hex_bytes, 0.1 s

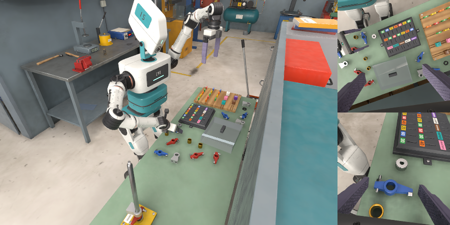R 30 893 1059, 31 72 62, 89 0 -45, 112. L 243 417 1145, 0 100 0, 64 0 77, 128. Base. Camera 917, 0 58 82, 100 0 0

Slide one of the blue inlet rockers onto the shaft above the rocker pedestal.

7FE7FC80B800800800707800800800800800800000800800800
